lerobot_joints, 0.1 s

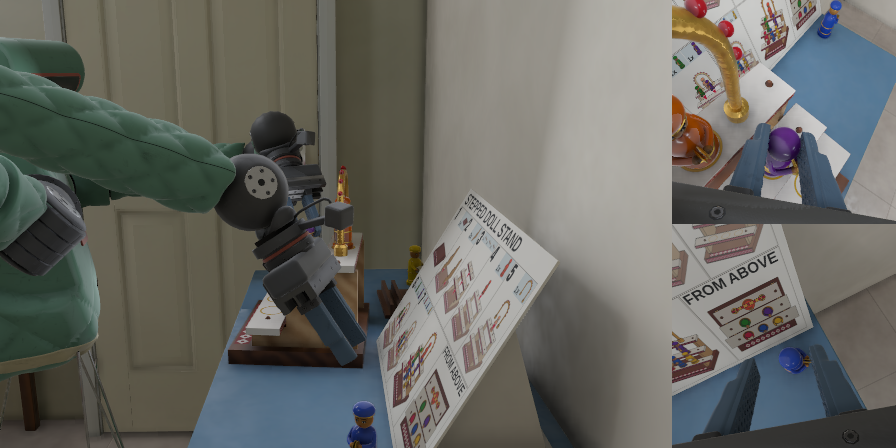R joints 41 136 -56 124 -90 41 47, 410 -801 166, 44 -34 -83, -61 -80 0, 44. L joints 93 -1 -76 106 -100 60 23, 497 -432 213, 2 -70 -71, -100 -2 -1, 25. Torso joints 451. Camera 119 -1446 468, 38 90 -22, 92 -39 -1
{"right_j1.pos": 40.6, "right_j2.pos": 135.8, "right_j3.pos": -55.8, "right_j4.pos": 124.3, "right_j5.pos": -90.3, "right_j6.pos": 41.4, "right_j7.pos": 47.1, "right_grip.pos": 40, "left_j1.pos": 92.9, "left_j2.pos": -1.3, "left_j3.pos": -76.4, "left_j4.pos": 106.5, "left_j5.pos": -100.3, "left_j6.pos": 60.1, "left_j7.pos": 22.5, "left_grip.pos": 22, "t1.pos": 450.8}

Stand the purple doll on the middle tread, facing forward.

{"right_j1.pos": 40.6, "right_j2.pos": 135.8, "right_j3.pos": -55.8, "right_j4.pos": 124.3, "right_j5.pos": -90.3, "right_j6.pos": 41.4, "right_j7.pos": 47.1, "right_grip.pos": 40, "left_j1.pos": 92.3, "left_j2.pos": -1.3, "left_j3.pos": -76.7, "left_j4.pos": 106.6, "left_j5.pos": -100.5, "left_j6.pos": 59.8, "left_j7.pos": 22.7, "left_grip.pos": 17, "t1.pos": 450.9}
